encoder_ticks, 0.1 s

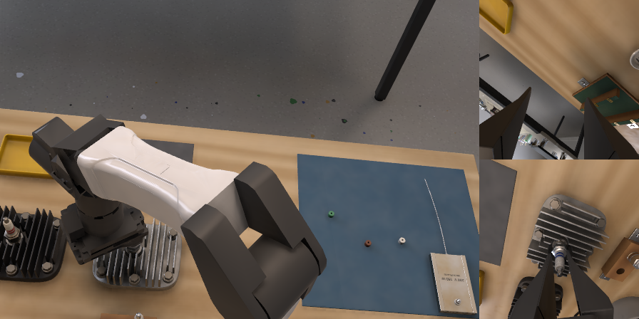R joints 53 2 115 62 90 -73, 251 -114 65, 1 1 -100, -81 -59 -1, 21. L joints -17 -17 123 48 72 15, 328 316 120, 49 -17 -85, -36 85 -38, 75. Camera -124 -212 832, 57 -5 -82, 9 -99 12
2655,2070,3359,2758,3073,1220,21,1853,1858,3443,2592,2867,2216,75

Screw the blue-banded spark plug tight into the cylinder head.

2660,2022,3405,2758,3074,944,21,1853,1858,3443,2592,2867,2216,75
